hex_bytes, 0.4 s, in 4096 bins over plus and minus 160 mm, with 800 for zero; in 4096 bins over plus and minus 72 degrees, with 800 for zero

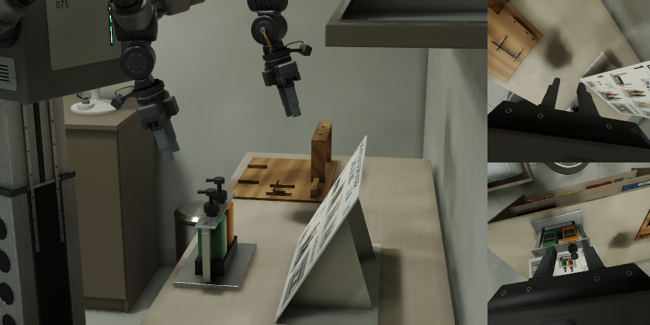R -164 479 1675, 29 96 2, 14 -7 99, 48. L 114 450 1912, 27 96 -11, 29 -19 -94, 34. Camera 733, 0 29 96, 100 1 0

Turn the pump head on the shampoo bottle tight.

done
